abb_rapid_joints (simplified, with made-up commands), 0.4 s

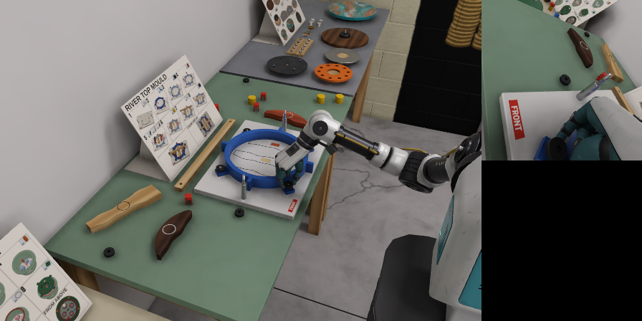R joints 17 43 94 68 -80 -40, 480 -383 51, 0 1 -100, 70 71 1, 13, tips 14 27 125, 16 66 126, 7 45 70, -10 42 61, -21 41 56. Torso joints 371. Base. Camera 203 648 970, 31 -72 -61, -92 -39 -1
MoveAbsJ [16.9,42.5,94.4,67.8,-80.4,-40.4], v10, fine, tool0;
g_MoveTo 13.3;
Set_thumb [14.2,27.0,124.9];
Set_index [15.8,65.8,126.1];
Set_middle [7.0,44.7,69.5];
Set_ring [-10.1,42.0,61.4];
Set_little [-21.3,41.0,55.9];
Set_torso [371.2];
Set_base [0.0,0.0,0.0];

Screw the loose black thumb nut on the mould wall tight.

MoveAbsJ [16.8,42.5,94.5,67.8,-80.4,-40.3], v10, fine, tool0;
g_MoveTo 18.6;
Set_thumb [9.9,24.1,124.6];
Set_index [21.0,68.8,125.7];
Set_middle [7.0,44.7,68.7];
Set_ring [-10.2,42.0,61.3];
Set_little [-20.9,41.0,56.1];
Set_base [0.1,0.1,0.0];
